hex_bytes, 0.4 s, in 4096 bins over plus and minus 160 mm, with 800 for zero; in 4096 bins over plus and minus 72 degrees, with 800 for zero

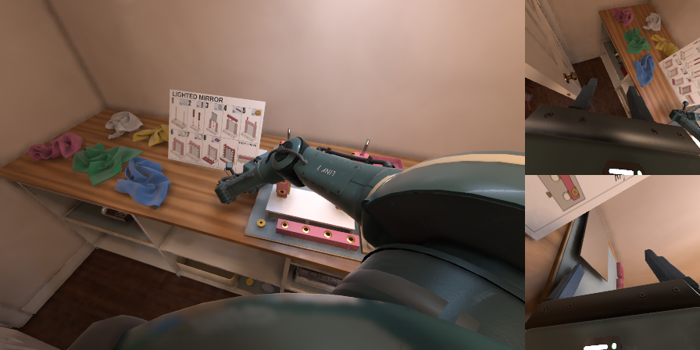R 29 521 581, 69 13 71, 9 -99 9, 110. L -470 118 115, -45 71 54, 77 0 64, 54. Base. Head -35 44. Camera 609, 0 70 72, 100 0 0

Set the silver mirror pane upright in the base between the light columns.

7FA7ED81B7FF8047F100B80080080080080080081F800800800800800
